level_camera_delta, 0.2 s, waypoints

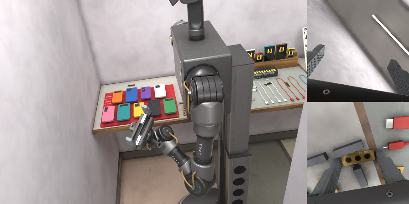R 183 1119 1543, 0 100 0, 100 0 -7, 61. L -132 601 745, -2 -83 -55, 47 -50 73, 110. Base. Camera 1972, -7 57 82, 99 13 0

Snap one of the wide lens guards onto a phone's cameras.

R500500500500500501467
